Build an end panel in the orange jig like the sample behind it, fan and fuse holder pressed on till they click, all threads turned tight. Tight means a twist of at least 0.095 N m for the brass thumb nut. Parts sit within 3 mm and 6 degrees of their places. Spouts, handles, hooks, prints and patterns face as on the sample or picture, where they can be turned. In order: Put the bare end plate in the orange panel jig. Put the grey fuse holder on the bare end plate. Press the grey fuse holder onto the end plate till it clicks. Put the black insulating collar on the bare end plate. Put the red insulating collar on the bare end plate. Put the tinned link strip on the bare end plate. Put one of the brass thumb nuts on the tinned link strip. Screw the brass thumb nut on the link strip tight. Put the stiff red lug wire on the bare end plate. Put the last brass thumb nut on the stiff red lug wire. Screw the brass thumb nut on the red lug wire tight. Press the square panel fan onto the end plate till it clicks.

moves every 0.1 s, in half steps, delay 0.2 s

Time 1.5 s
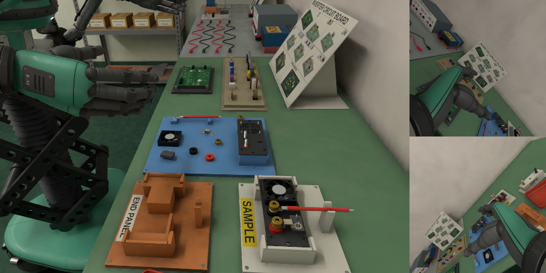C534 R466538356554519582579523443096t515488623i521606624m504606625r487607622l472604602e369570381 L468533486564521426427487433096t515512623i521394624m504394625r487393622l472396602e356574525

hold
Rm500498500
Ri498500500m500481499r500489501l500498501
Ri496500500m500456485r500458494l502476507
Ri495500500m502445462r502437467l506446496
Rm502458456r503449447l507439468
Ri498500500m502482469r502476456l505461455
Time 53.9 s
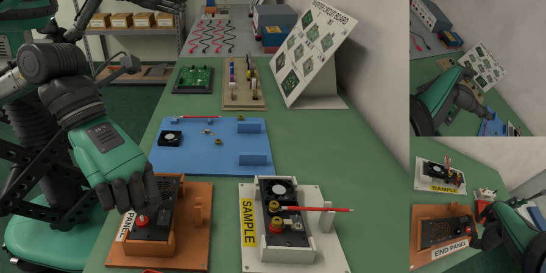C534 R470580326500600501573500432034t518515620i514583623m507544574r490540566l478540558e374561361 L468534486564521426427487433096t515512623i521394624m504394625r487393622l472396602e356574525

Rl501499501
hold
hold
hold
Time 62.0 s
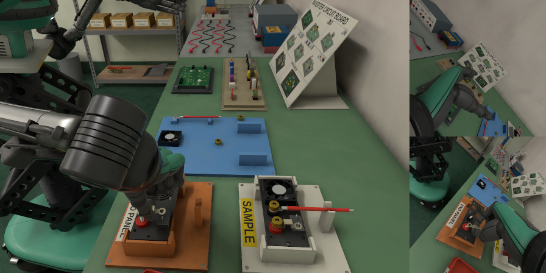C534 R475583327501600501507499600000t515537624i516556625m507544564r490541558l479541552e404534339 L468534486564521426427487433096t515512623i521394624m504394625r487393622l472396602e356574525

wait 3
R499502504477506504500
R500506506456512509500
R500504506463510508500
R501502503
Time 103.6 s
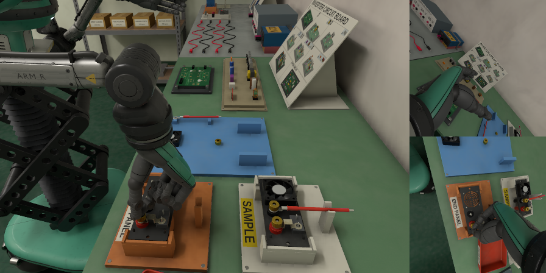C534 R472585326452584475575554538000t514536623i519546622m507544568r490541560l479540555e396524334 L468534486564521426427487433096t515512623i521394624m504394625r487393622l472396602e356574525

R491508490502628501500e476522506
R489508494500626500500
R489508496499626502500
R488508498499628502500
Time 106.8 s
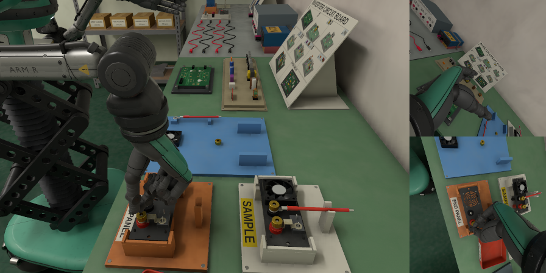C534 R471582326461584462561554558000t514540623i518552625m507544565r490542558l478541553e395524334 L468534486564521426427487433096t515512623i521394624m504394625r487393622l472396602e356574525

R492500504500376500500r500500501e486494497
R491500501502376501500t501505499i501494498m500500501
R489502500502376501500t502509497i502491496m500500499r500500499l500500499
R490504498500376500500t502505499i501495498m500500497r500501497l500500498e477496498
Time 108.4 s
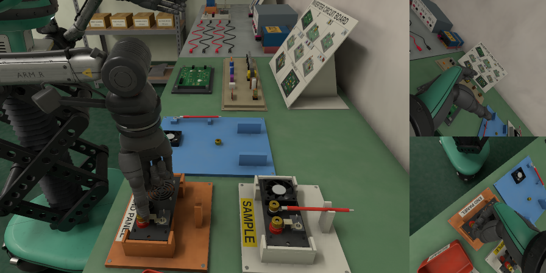C534 R472585328499584445501555584000t513536624i519545622m506544568r490541560l478540555e394527335 L468534487564521426427487433096t515512623i521394624m504394625r487393622l472396602e356574525

R506508489500628500500t501504498e505508504
R504508489501628498500e502514505
R500508487501628498500
R498508489500628500500i500506503
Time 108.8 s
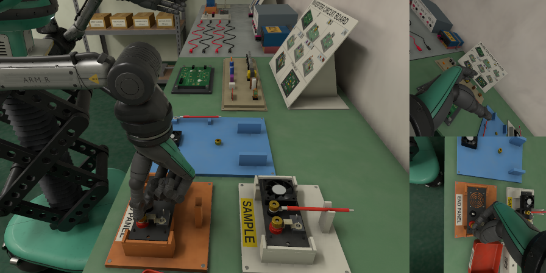C534 R472585327458584466565554554000t513536623i519546622m506544568r490541560l478540555e396528335 L468534486564521426427487433096t515512623i521394624m504394625r487393622l472396602e356574525

R495508490500628500500
R493508491500628500500t501503499
R490508492500628500500i500507502e476518506
R489508494501626503500e474514505
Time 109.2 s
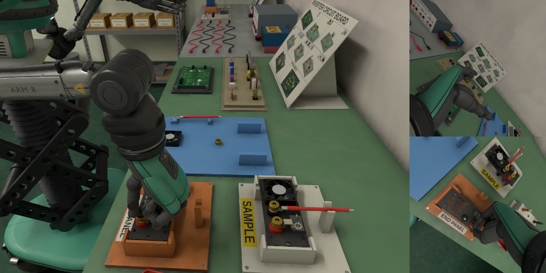C534 R471585326447584510583554485000t513536623i519546623m506544568r490541560l478540555e394533337 L468533486564521426427487433096t515512623i521394624m504394625r487393622l472396602e356574525

R489508496499626502500e475522510
R488508498499628502500e475532516
R489506500500628500500e476536519
R489506502500628500500
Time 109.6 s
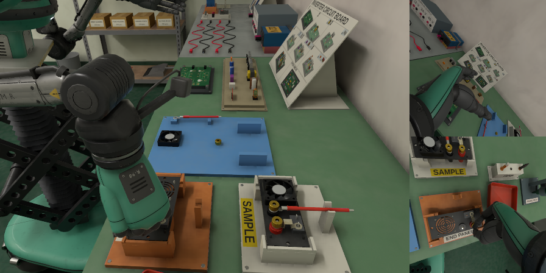C534 R470585326474584548541555427000t513537623i519546622m506544568r490541560l478540555e389537339 L468533486564521426427487433096t515512623i521394624m504394625r487393622l472396602e356574525

R490506505501626503500
R493506506501618503500e492532522
R496506505501578503500e496514511
R499508502499536502500
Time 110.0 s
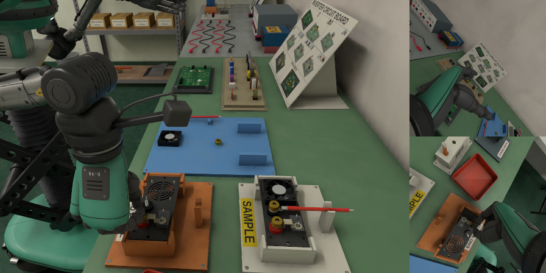C534 R470585327519583552473555421000t513537623i519547622m506544568r490541560l478540555e386545343 L468533487564521426427487433096t515512623i521394624m504394625r487393622l472396602e356575525

hold
hold
R502506501
hold
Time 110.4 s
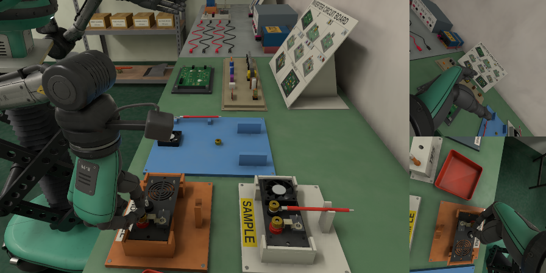C534 R470585327526584548461555426000t513537623i519546622m506544568r490541560l478540555e385545344 L468534487564521426427487433096t515512623i521394624m504394625r487393622l472396602e356574525

R502502501
R504488501e500484489
R506478502500490500500e499470478
R507480498500448500500e501460475
R508490496500404500500t501506499i500495499e507460477
R510496497500380500500t502509498i501491497m500500498r500500498l500500499e512460479
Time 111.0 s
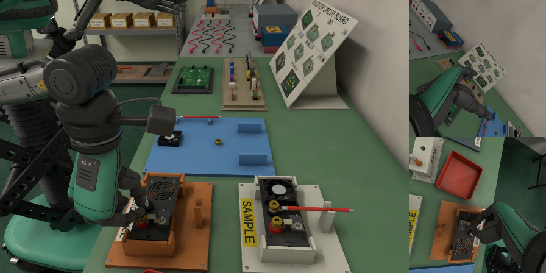C534 R470583327523584549465554424000t513539622i519552624m506544568r490541560l478540555e385540341 L468534486564521426427487433096t515512623i521394624m504394625r487393622l472396602e356575525

R509500499500376500500t502509498m500500497r500501497l500501498e516464480
R508500501500376500500t501503499i499497499e519468484
R507500503500376500500t501499500i498500500e520470486
R507498505501374498500i498500500m500500501r500500501l501500500e524480492
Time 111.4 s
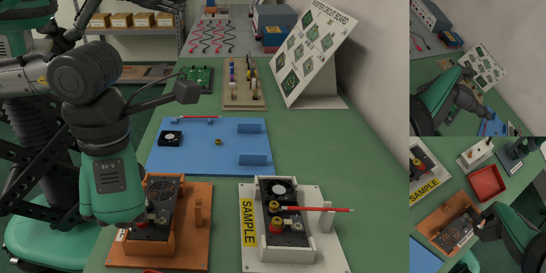C534 R470582327479584551531555423000t514542622i521550624m506544566r490542558l478541553e389533337 L468534486564521426427487433096t515512623i521394624m504394625r487393622l472396602e356575525

R506500507501374498500t501500500r500499502l501499501
R506498507499376497500m500500502l501499502
R504500508498376499500
R501500509500376500500t501504499i500497499m500500502r500500501
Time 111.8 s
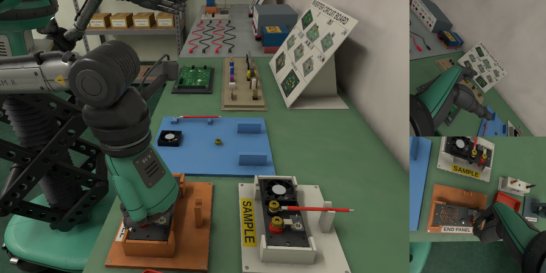C534 R471582326450584523577555467000t513540623i518551625m506544566r490542559l479541553e392530335 L468533486564521426427487433096t515512623i521394624m504394625r487393622l472396602e356574525

R499500508500376500500t501508498i501492497m501500500r499500500
R497500507501374498500t501505499i500496498m500500497r500501497l500501498e502484494
R495500509500374500500t501501500i500499500m500500497r500501498
R493500508500376500500m499500500r500500499l500500499
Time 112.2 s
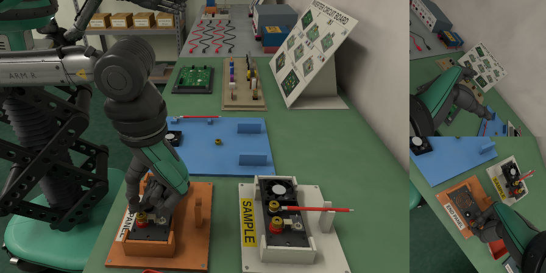C534 R471582326454584471571555545000t513541623i519550625m507544567r490541560l479540554e395526334 L468534486564521426427487433096t515512623i521394624m504394625r487393622l472396602e356574525

R493498506500376500500i500499500m500500502r500499501l500499501
R492500504502376501500r500499502
R491500501502376501500l501500502e482494497
R490502498500376500500m500500501e480492497
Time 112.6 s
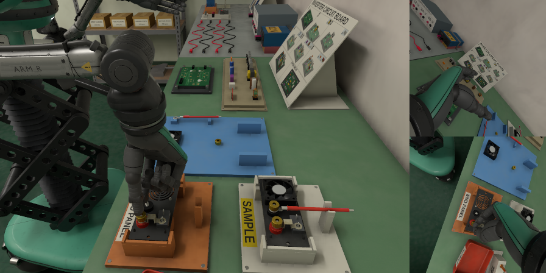C534 R472582327493584446511555583000t513540623i518552625m506544567r490541559l478540553e393525334 L468534486564521426427487433096t515512623i521394624m504394625r487393622l472396602e356575525

R492504499500376500500i500498499e477494498
R493506497500376500500e479496499
R493508495500386500500e477492498
R493516497500428500500e485496499
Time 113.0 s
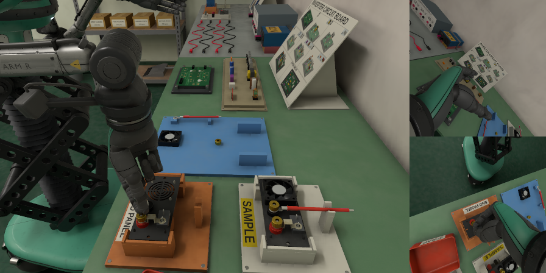C534 R471583327537584460444554562000t513540623i518551625m506544568r490541560l479540555e388524333 L468533486564521426427487433096t515512623i521394624m504394625r487393622l472396602e356574525

R497520503500482500500e497502501
R502516505499548502500e510506502
R509512505499598502500e525506501
R511510504502622501500e530504500
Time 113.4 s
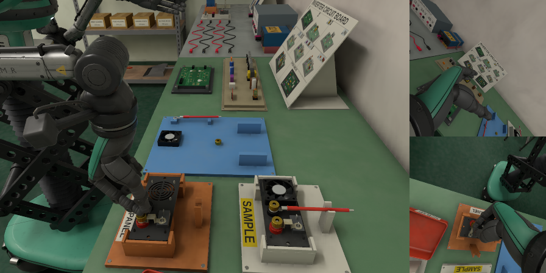C534 R470585328549584476425555537000t513538624i519547623m506544568r490541560l479540555e386524333 L468533487564521426427487433096t515512623i521394624m504394625r487393622l472396602e356574525

R513510500502628501500i500504502e529506502
R511508498502628501500i500505502e529504502
R510508495500628500500t502504499e525506503
R509508493501628498500e518506503
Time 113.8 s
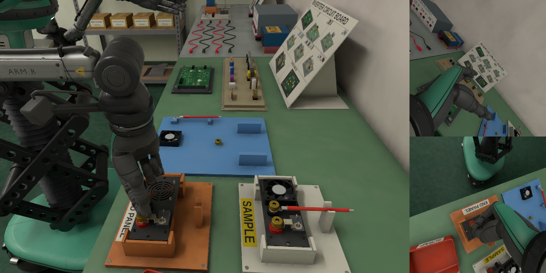C534 R472585328516584448476555580000t512537624i519545623m506544568r490541560l479540555e393524334 L468533487564521426427487433096t515512623i521394624m504394625r487393622l472396602e356574525

R508508490501628498500
R506508489503626499500i500506502
R502508488502626501500
R500508489500628500500t501504499e497510503
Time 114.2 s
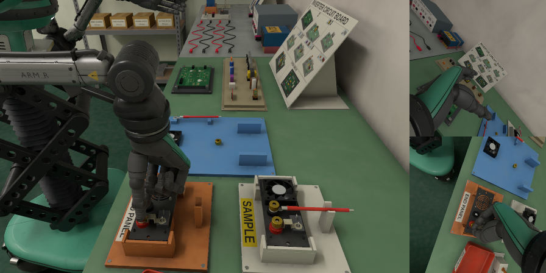C534 R472585327470584454546555570000t513536624i519546622m506544568r490541560l479540555e396525334 L468534487564521426427487433096t515512623i521394624m504394625r487393622l472396602e356574525

R498508489500628500500
R495506490500628500500t501503499
R493506491500628500500
R492508493500628500500
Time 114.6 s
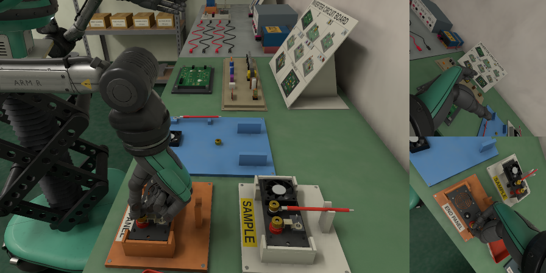C534 R472585326446584494583554511000t512537624i519546622m506544568r490541560l479540555e395528335 L468533486564521426427487433096t515512623i521394624m504394625r487393622l472396602e356574525

R489508494500628500500e473526509
R489508496500628500500e470516506
R488506498499626502500e471518508
R489506500501626503500e475528514
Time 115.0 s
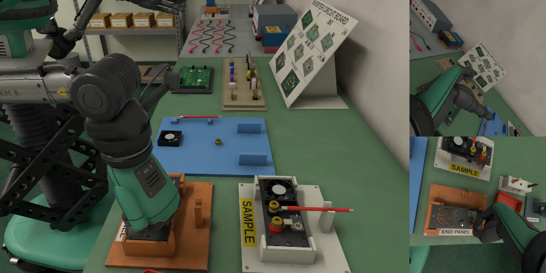C534 R471585326461584538561554443000t512537623i519546622m506544568r490541560l479540555e390533337 L468534486564521426427487433096t515512623i521394624m504394625r487393622l472396602e356574525

R490506503501628503500e480536518
R492506505500628500500i500506502e483538522
R493506506499616502500e490536522
R497506503499574502500
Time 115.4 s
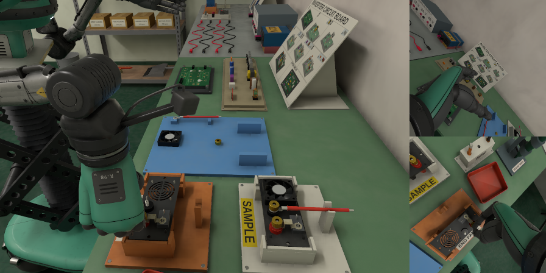C534 R470585326503584555496555417000t512537623i519546622m506544568r490541560l479540555e385539340 L468534487564521426427487433096t515512623i521394624m504394625r487393622l472396602e356574525

hold
R503506499500508500500i500506503
hold
hold
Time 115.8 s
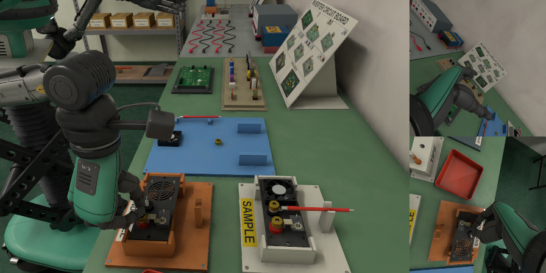C534 R470585327526584548461555426000t512537623i519546622m506544568r490541560l479540555e384542342 L468534487564521426427487433096t515512623i521394624m504394625r487393622l472396602e356574525

hold
R504490500t501502499
R506476500501494503500
R509478499502452501500t501502499
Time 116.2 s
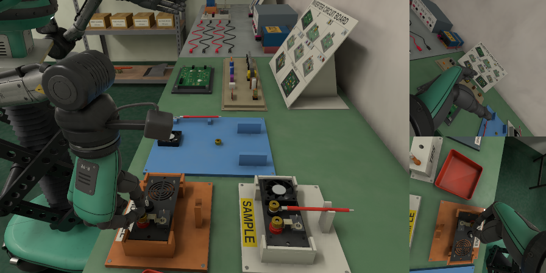C534 R470585327526584548461555426000t513537623i519548623m506544568r490541560l479540555e384542342 L468534487564521426427487433096t515512623i521394624m504394625r487393622l472396602e356574525

R508490496500408500500t501506499i500496499
R508498496498382499500t502510498i501491497m500500498r500501499l500500499e508460478
R509500499500376500500m500500497r500501498l500500498
R510500502500374500500t501504499i499496498r500501497
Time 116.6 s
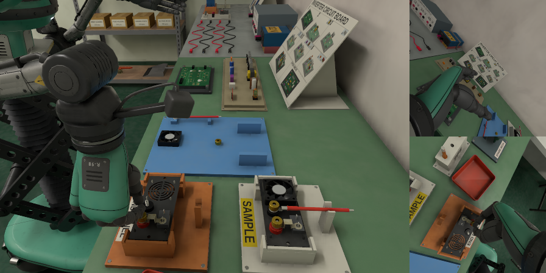C534 R470582327504584555494555417000t513540622i519551625m506544568r490541560l479540555e386539340 L468533486564521426427487433096t515512623i521394624m504394625r487393622l472396602e356574525

R509500503500376500500t501499500i498500500m500501498l500501498
R507498505499376497500m500500501r499500500l500501500e519472488
R504498506501376498500t501500500m500500502r500500502l500500501e517472489
R504500508500374500500r500499502
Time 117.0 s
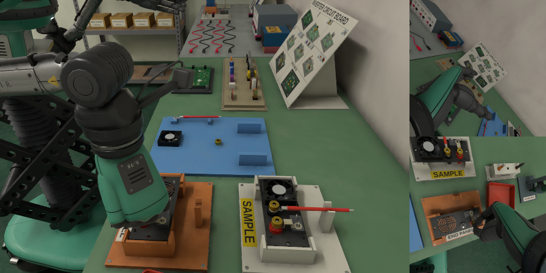C534 R471582326457584534566555449000t513540623i519552625m506545565r490542558l478541552e391530336 L468534486564521426427487433096t515512623i521394624m504394625r487393622l472396602e356574525

R504500508500376500500m500500502l501499501
R504500508501376498500t501503499i500497499r500499501l501499501
R499500508501376498500t502507498i501493497m500499500r499500500e506484496
R497500509500374500500t501505499i500495498m500500497r500501498l500501498e501486496
